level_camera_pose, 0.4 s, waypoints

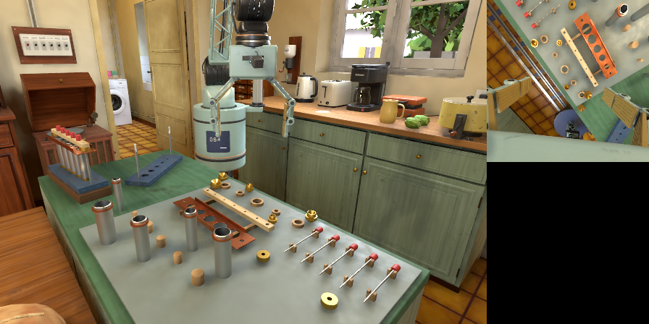R 24 213 800, 0 100 0, -100 0 1, 176. Base. Camera 426, 0 34 94, 100 0 0
R506553450500600500400500501176 B500500500

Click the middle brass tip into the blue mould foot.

R506579450500600500400500501176
